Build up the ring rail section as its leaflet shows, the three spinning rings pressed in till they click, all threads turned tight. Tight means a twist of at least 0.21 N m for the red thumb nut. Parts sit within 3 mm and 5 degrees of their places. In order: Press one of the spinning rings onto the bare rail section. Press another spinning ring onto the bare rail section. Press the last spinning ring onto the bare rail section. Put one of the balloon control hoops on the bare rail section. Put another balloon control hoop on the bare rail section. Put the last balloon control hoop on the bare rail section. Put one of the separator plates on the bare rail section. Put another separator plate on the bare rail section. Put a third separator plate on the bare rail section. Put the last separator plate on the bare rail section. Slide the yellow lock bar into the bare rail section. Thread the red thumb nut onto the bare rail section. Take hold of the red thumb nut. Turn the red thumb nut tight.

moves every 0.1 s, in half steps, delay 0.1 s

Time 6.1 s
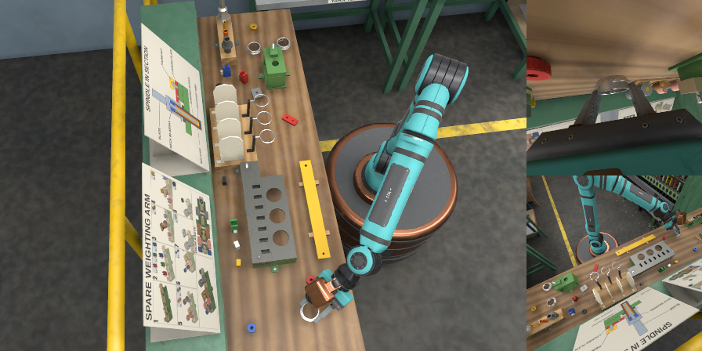C564 R533840308436559450562500421051

R462460602500512500500
R459466612500512500500
R458466615500514500500
R458468615502514501500
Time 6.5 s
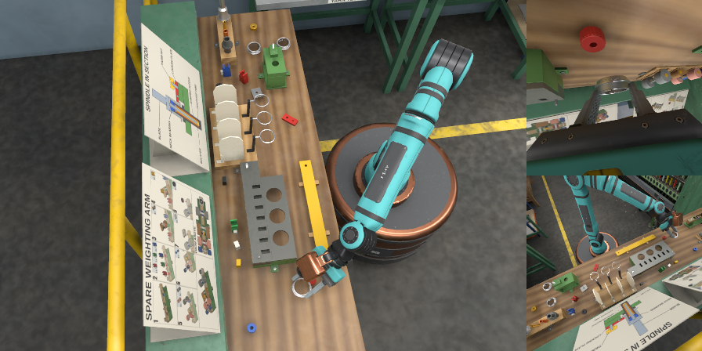C564 R527834324434559454557499418051

R458466612501514503500
R458466613499514502500
R460468609500512500500
R466482594500510500500
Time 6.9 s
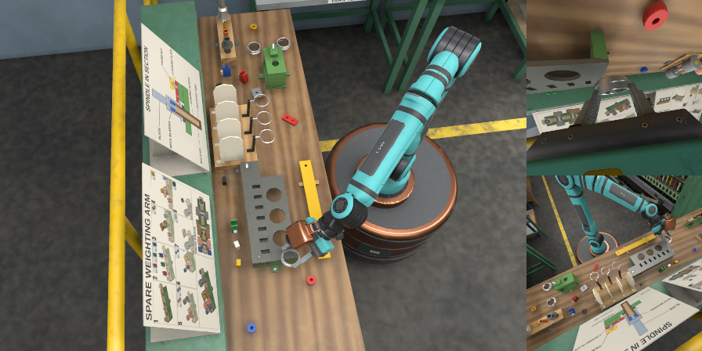C564 R519828346429558460549500413051

R473498573502508501500
R483520545502506501500
R493528521
R500524508
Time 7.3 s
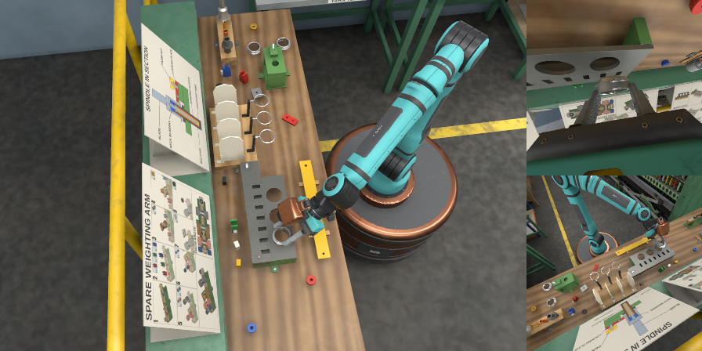C564 R513828361428559464544500410051

hold
hold
hold
hold
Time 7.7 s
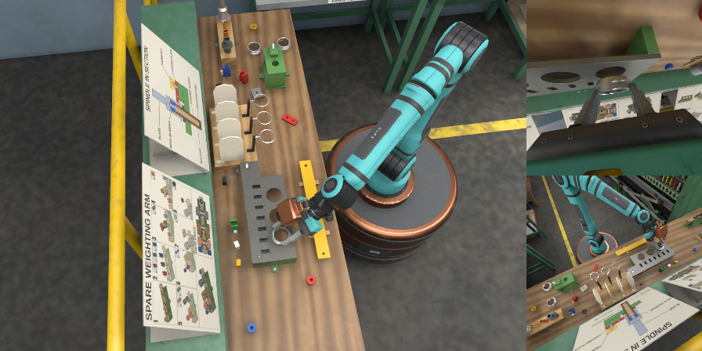C564 R513831361427559464544500410051

hold
R502496501
R501494502
hold
R501496502
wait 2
R502508501
